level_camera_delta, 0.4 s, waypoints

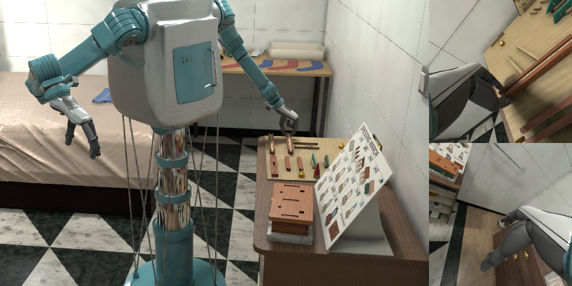R -344 499 1195, 0 100 1, 77 1 -63, 96, tips 15 -12 123, 21 106 124, 4 106 125. L 351 799 2101, 0 100 0, -100 0 7, 8, tips 16 -30 124, 16 -62 125, 7 -44 63. Base. Camera 832, 1 38 93, 100 -1 0

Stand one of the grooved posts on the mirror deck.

R500500500t500500500i500500500 L499431483500500500492t501489497i501511497m500500499 B500500500
